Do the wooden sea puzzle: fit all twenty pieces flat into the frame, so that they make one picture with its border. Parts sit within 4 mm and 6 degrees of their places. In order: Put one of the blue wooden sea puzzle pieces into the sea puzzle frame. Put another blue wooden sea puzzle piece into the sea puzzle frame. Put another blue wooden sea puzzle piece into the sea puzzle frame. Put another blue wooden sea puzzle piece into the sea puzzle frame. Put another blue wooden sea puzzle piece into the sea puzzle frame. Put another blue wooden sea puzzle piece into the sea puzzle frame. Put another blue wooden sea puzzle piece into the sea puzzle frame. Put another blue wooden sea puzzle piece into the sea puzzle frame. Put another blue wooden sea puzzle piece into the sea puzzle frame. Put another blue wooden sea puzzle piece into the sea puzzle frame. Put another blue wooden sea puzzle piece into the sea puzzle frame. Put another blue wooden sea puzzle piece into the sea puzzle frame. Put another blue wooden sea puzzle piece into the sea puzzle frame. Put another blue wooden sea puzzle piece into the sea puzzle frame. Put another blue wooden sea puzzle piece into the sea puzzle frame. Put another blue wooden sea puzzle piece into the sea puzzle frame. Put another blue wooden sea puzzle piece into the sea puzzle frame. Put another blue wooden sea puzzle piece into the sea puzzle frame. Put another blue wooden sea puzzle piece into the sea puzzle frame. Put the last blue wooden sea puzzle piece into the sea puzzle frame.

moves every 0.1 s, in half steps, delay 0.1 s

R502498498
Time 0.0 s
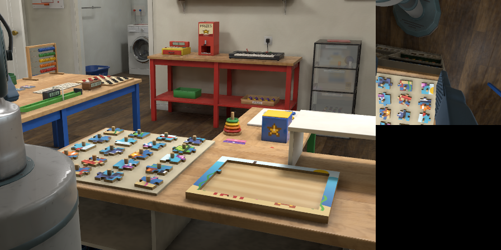C516 R377558508499600500413500550090e402425447

B504503500
B515511500
R500498500 B528521500
B537528500
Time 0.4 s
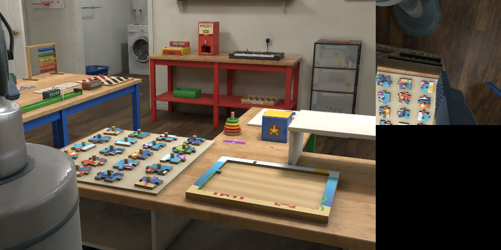C516 R376557512499600500413499550090e402425451

B539530500
B535527500
B525519500
B512508500
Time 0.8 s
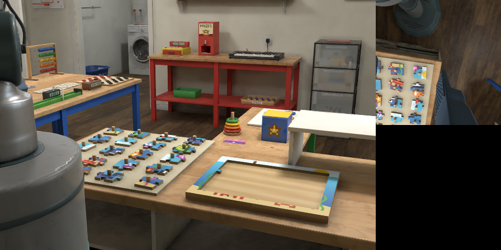C516 R374558530500600499413500550090e400425469

hold
hold
hold
hold
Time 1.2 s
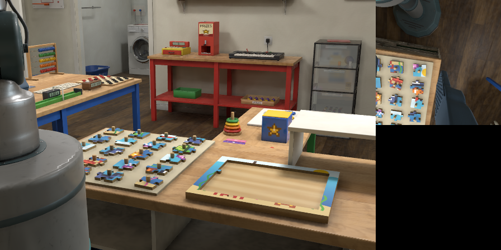C516 R374557532499600500413499550090e400424472

hold
hold
hold
R502502498
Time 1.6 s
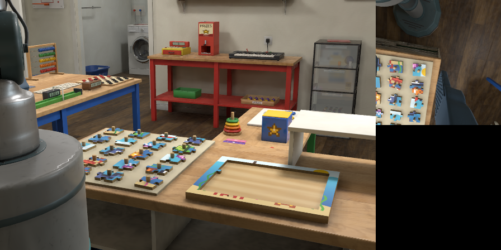C516 R374558533499600500413500550090e399425473

R500516498e498520502
R500534498e500538502
R501548496e498550502
R502552498e497550507
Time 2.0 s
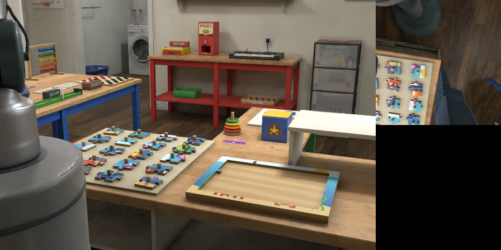C516 R374563533500600500413500550090e399429473

R502550498e497548507
R502546498e499546504
R502540498e500544500
R500536498e502544498
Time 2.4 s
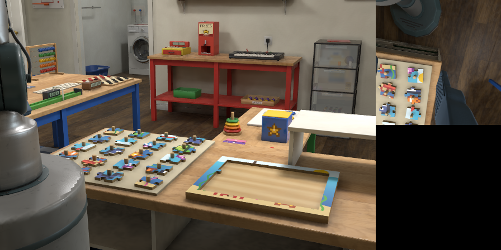C516 R374574533500600500413500550090e399438474

R500526498e503540493
Re503522493
hold
hold
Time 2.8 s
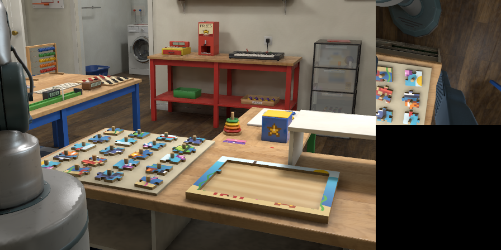C516 R374578533499600500413500550090e399446472

hold
hold
R518508498500498502460
R536518498501498504460
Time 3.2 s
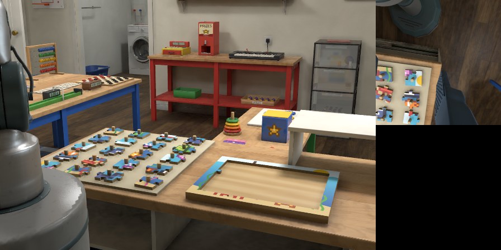C516 R374578533499600500413500550090e399446472

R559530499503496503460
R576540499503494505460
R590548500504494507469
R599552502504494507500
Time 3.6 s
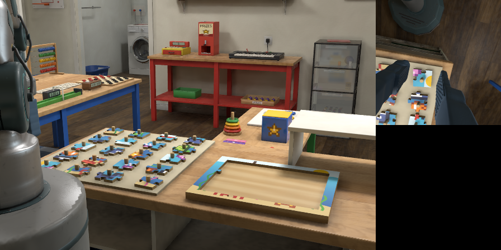C516 R387586533495600501412495547044e403446476

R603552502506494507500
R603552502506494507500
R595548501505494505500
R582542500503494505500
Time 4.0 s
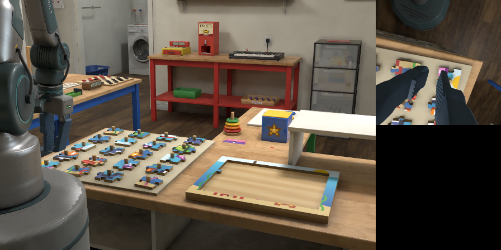C516 R408597534489599504410488543019e414450484

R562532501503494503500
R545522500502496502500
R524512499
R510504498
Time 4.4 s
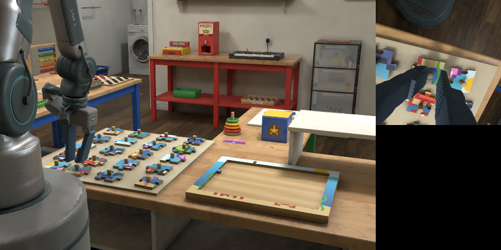C516 R419603535486599505409485539019e423454490

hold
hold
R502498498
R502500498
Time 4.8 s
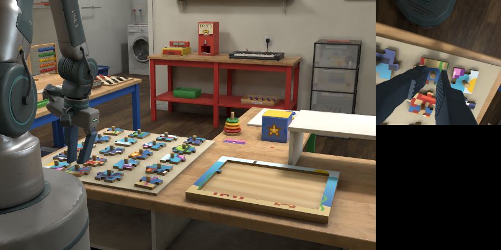C516 R420604535487599505409486540019e423454491

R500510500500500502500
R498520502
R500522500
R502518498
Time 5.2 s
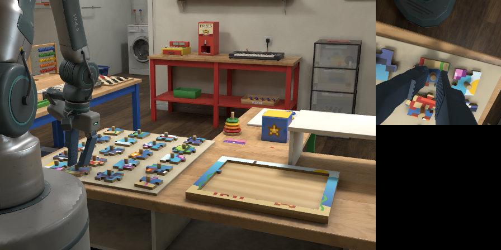C516 R420606535486599505409485539019e424456493

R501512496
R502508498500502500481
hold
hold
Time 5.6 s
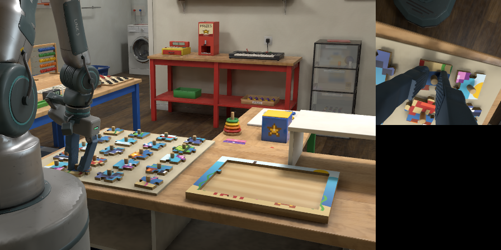C516 R420609535486599505410485540018e424458495

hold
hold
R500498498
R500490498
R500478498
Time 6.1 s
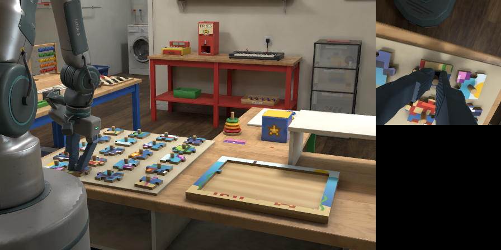C516 R420609535486599506410485540009e425458495

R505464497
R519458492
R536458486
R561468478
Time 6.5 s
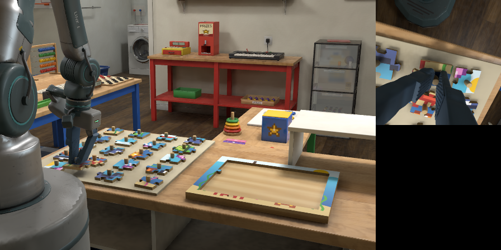C516 R421604535486599506410485540009e425454490

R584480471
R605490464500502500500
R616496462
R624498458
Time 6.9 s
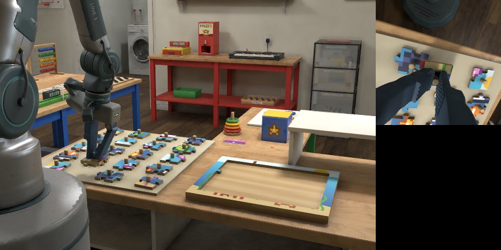C516 R437599529485599506410484540009e433451483

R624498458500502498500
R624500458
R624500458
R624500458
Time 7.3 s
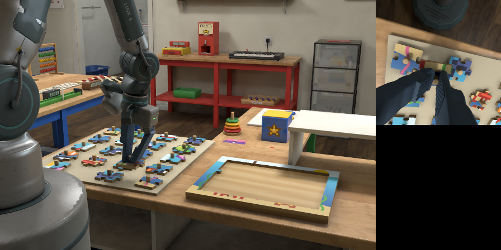C516 R459599522485599507411483541009e446452478

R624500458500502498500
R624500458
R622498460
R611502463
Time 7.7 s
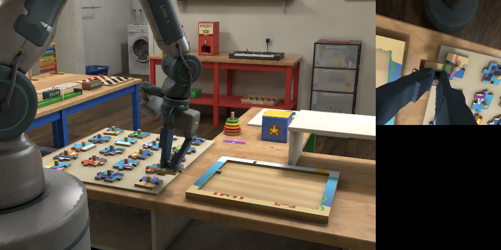C516 R488599512485599508411483542009e460456473

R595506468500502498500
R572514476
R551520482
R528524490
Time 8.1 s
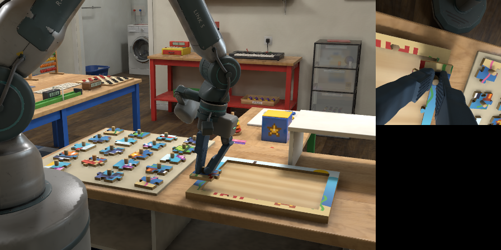C516 R508600506485598508411483543009e470461469

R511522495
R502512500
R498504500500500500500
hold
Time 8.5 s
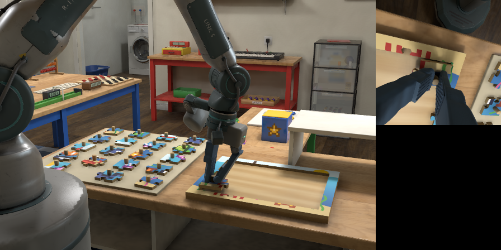C516 R512605504485599507411483543009e475464470

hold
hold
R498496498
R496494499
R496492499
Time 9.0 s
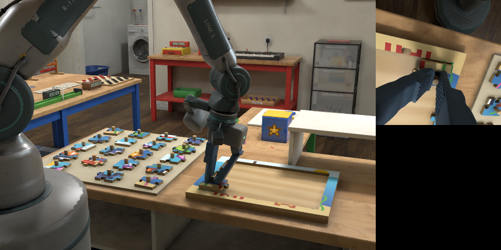C516 R512605504485599507411483543009e475464470

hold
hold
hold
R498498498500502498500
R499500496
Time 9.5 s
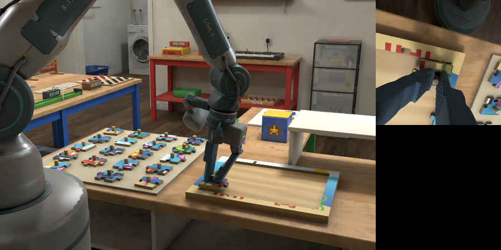C516 R512604504485599507411483543009e474464470

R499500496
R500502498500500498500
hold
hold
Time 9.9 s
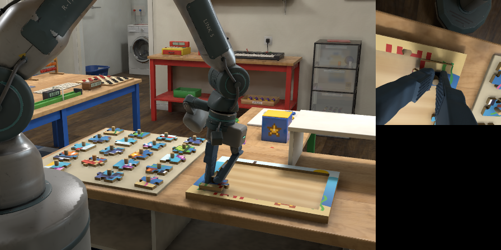C516 R512605504486599507411485544009e475464470

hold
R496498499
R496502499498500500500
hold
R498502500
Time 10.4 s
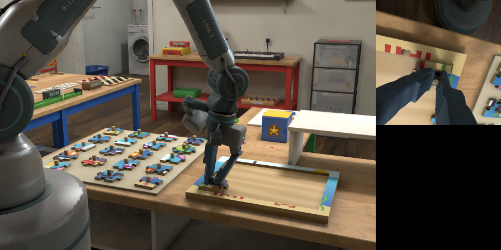C516 R512606504486599506411485544009e475464470

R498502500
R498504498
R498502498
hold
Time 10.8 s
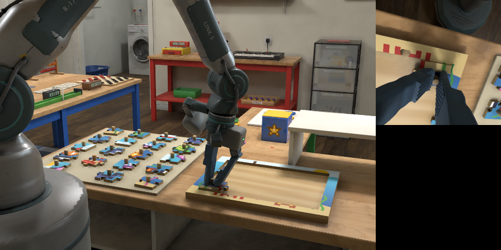C516 R512607504486599506411485544009e475465471

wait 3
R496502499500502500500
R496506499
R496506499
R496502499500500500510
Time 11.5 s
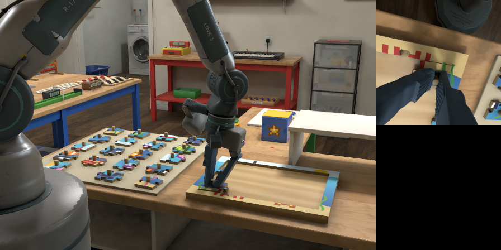C516 R512607504486599506412485544009e476465471

hold
hold
hold
R498496500
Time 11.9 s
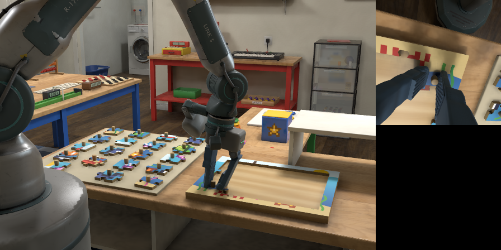C516 R512608504486599506412485544018e476466471

R498478500
R496458501
R481454508
R463466519
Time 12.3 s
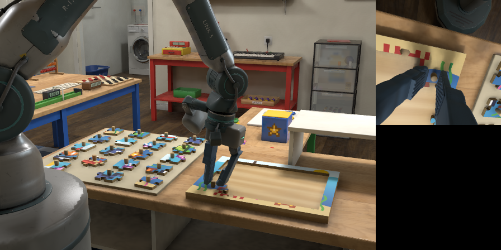C516 R511604504486599506412485544019e474463470

R440480534500502500500
R418488547
R400492557500502500500
R389494562500502500500
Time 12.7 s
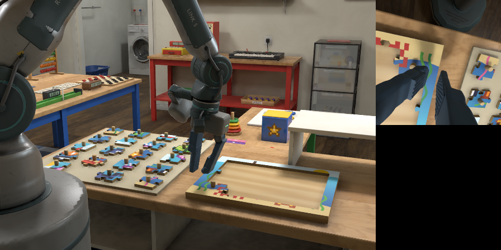C516 R501600511487599506412485545019e466459472

R387496562
R385498563500502500500
R385498565502504502500
R385498565
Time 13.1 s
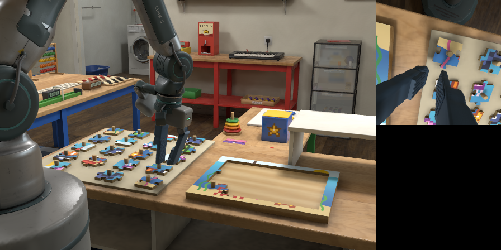C516 R478599524488599506413486547019e454456480

R387498564502502502500
R385496565
R386496567500502502500
R387498564502504502500
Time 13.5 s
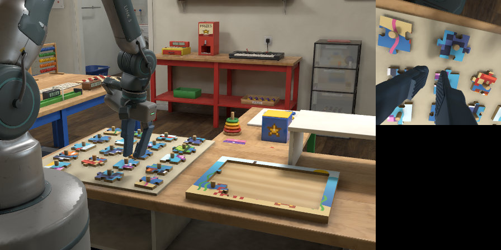C516 R455599537488599506413486548019e441456487

R399500560
R411502551
R433506540
R453512527500502502500
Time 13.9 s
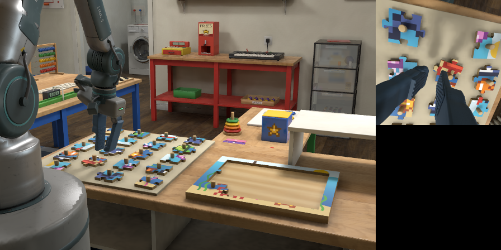C516 R434600550488599507414486549019e430457494

R474514514
R489514505
hold
R500500500
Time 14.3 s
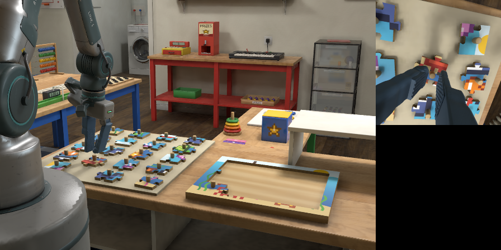C516 R427603554488599506415486550019e427460498

hold
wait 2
R502498498
R503498497
hold
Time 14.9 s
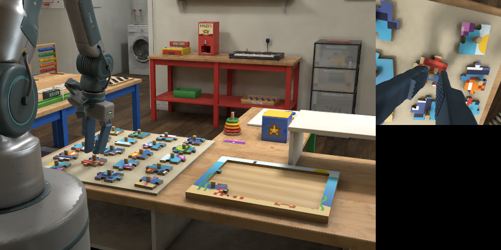C516 R427603554487599507415486550019e427460498

hold
hold
R502512500
R502524502
R502528500
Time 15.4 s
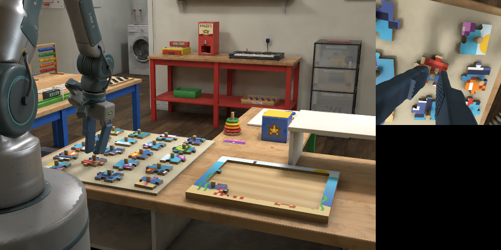C516 R428604554487599507415486550019e427461499

R502518498
R501510496
R502506498502500500481
hold
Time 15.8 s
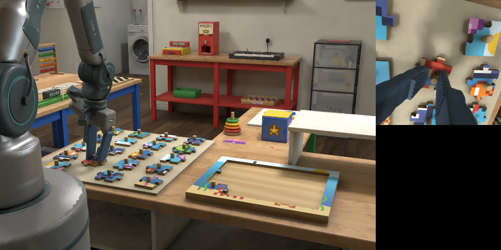C516 R428609554487599507415486550019e428464502

hold
hold
R500502498
hold
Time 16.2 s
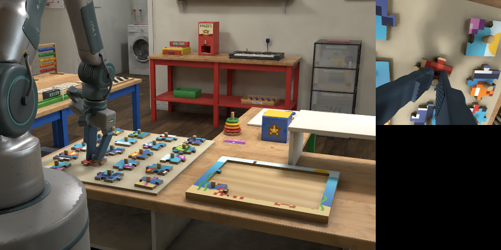C516 R428609554487599508415485550010e428464502

hold
R500498498
R500492498
R502480498
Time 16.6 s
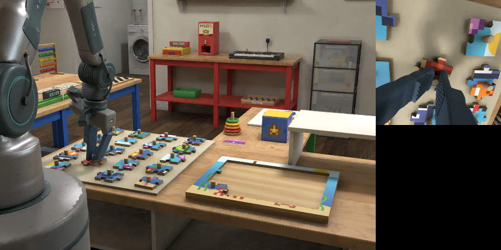C516 R428609554487599508415485550009e428464502

R505466495
R518458488500498500500
R532460480
R556468465498498502500
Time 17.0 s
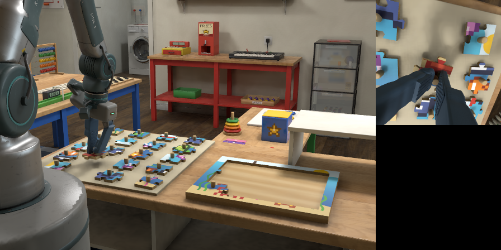C516 R430603553487599507414485549009e428460498

R578478454500496502500
R598488443500494500500
R609496437
R614498433498496498500
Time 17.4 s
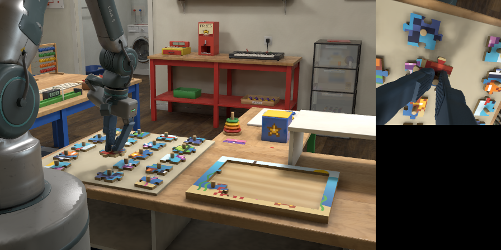C516 R444599545486599508413484547009e436456490

R616498433500494498500
R616498433500494498500
R616500433498494498500
R616500433498494498500
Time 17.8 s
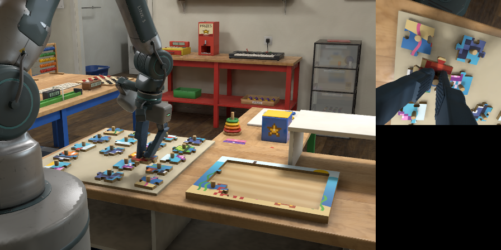C516 R467599532486599508412484544009e448456483

R615498435498494498500
R615498435500494498500
R614500433
R614500433498494498500
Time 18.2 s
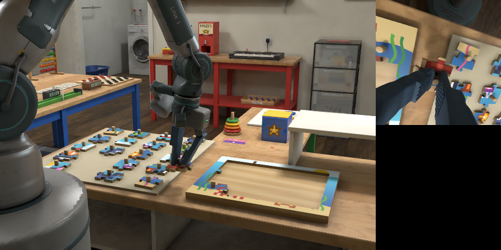C516 R494599517485599507410483540009e461458476

R613498436498494498500
R604500442
R589504449500496498500
R569514460
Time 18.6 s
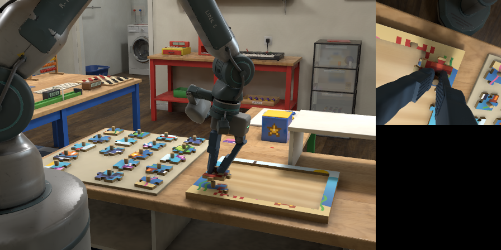C516 R516599504484599506409483537009e473462469

R549520471
R525524484
R509522494500498498500
R502514498
